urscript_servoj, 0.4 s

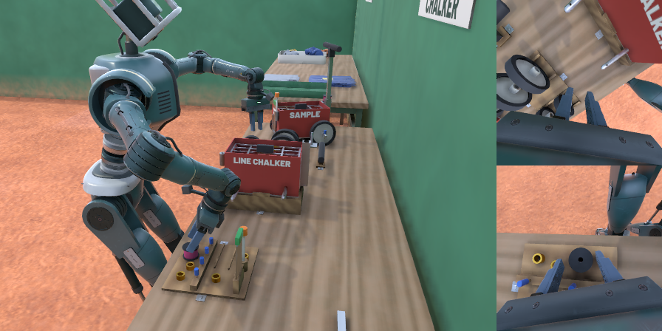R joints 77 67 -116 118 -91 79 -134, 228 -305 801, -49 -3 -87, -8 100 1, 60. L joints 89 71 -94 110 -90 80 -21, 422 325 942, 5 -9 -100, -87 -50 0, 24. Torso joints 401. Base. Camera 388 -1329 1459, 0 92 -38, 100 0 0
servoj([1.3479, 1.1728, -2.0196, 2.0629, -1.5813, 1.3849, -2.3469]) # right
rq_move(116) # right
servoj([1.5508, 1.2450, -1.6359, 1.9284, -1.5703, 1.4027, -0.3712]) # left
rq_move(200) # left
set_torso([0.401])
set_base([0.000, 0.000, 0.0000])

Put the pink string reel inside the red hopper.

servoj([1.3076, 1.1175, -2.0707, 1.9968, -1.6027, 1.3063, -2.3669]) # right
servoj([1.5481, 1.2448, -1.6375, 1.9276, -1.5723, 1.3991, -0.3717]) # left
set_torso([0.403])
set_base([0.000, 0.000, 0.0001])
